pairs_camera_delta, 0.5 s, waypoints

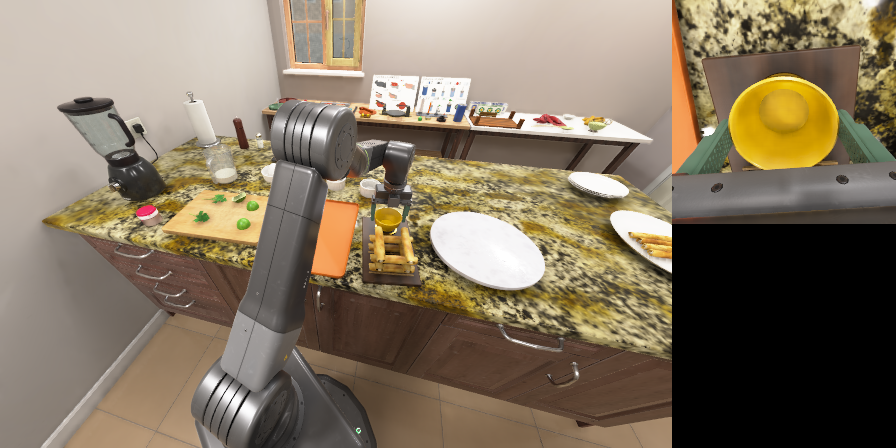R 181 -23 778, 0 74 67, 100 5 -6, 95. Base. Head -42 42. Camera 643, 0 -74 -67

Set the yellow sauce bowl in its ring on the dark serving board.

position x=+1 y=+9 z=+8 grip=-4 | base forward=+0 left=+0 turn_left=+0.0
